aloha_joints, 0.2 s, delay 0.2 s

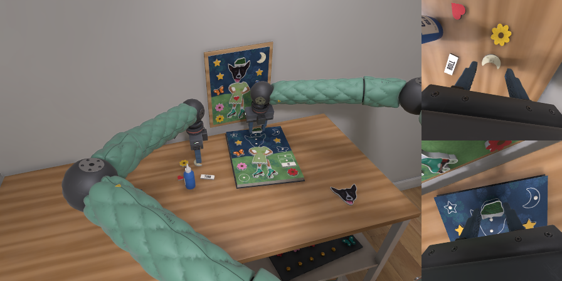R joints 93 22 -99 79 -99 77 68, 952 -23 55, 24 -4 -97, -16 -99 0, 45. L joints 101 40 -112 86 100 -76 -57, 892 257 44, 0 -1 -100, 98 -17 0, 57. Torso joints 555. Base. Camera 5 417 835, 76 -19 -63, -29 -96 -7
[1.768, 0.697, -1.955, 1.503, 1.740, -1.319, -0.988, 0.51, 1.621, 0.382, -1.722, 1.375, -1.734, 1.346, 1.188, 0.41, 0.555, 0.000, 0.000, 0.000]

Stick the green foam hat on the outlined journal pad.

[1.755, 0.702, -1.954, 1.506, 1.723, -1.311, -1.004, 0.51, 1.616, 0.367, -1.728, 1.359, -1.749, 1.343, 1.227, 0.37, 0.557, 0.000, 0.000, 0.001]
